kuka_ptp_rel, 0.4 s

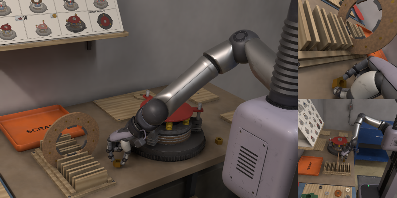R joints 108 16 50 106 -129 -38 86, 480 68 25, 0 0 -100, 87 49 0, 10, tips 14 23 104, 14 54 106, 6 37 53, -8 36 47. Torso joints 781. Base. Camera -341 631 676, 71 -57 -41, -60 -80 8

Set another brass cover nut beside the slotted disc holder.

PTP_REL {A1 -0.31, A2 -0.10, A3 -0.06, A4 -0.19, A5 -0.36, A6 0.02, A7 0.20}
GRIP(0.0)
